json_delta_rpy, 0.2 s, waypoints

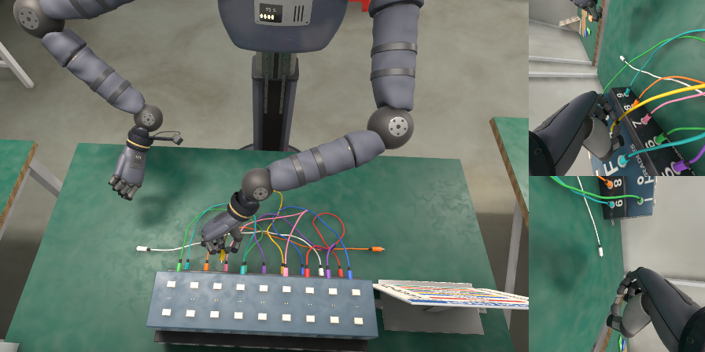R 367 -432 908, 17 -67 -72, 97 24 0, 10, tips 18 30 106, 18 64 107, 6 44 74, -10 40 66, -21 39 60. L 557 -129 933, 61 10 -79, 0 99 13, 2, tips 16 -36 106, 18 -59 108, 6 -46 62, -10 -43 55, -22 -42 50. Base. Camera 791 -37 1760, -49 1 -87, -2 100 2

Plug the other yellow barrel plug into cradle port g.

{"right": {"position": {"x": -0.1, "y": 0.2, "z": 0.2}, "thumb": {"thumb_x": 0.2, "thumb_y": 0.0, "thumb_z": -0.1}, "index": {"index_x": -0.1, "index_y": -0.2, "index_z": 0.0}, "middle": {"middle_x": 0.0, "middle_y": 0.2, "middle_z": 0.3}, "ring": {"ring_x": -0.1, "ring_y": -0.1, "ring_z": 0.0}, "little": {"little_x": 0.2, "little_y": 0.0, "little_z": 0.0}}, "left": {"position": {"x": 7.6, "y": -0.3, "z": -6.4}, "rotation": {"roll": -0.1, "pitch": 1.4, "yaw": 0.5}, "grip": 0.00, "thumb": {"thumb_x": 1.4, "thumb_y": -9.6, "thumb_z": -5.0}, "index": {"index_x": 2.0, "index_y": 10.8, "index_z": -6.9}, "middle": {"middle_x": 0.0, "middle_y": 0.0, "middle_z": 0.1}, "ring": {"ring_x": -0.1, "ring_y": -0.1, "ring_z": -0.1}, "little": {"little_x": -0.4, "little_y": 0.0, "little_z": -0.2}}, "base": {"forward": -0.1, "left": 0.0, "turn_left": 0.0}}
